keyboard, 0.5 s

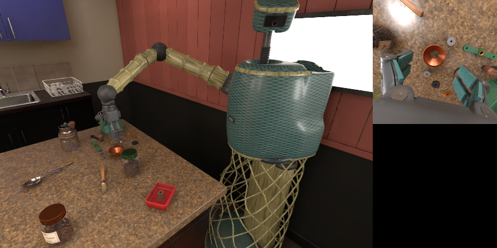R -400 504 974, 0 100 0, -66 0 75, 99. Base. Camera 637, 0 41 91, 100 0 0

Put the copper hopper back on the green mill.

> d1 f55 s2
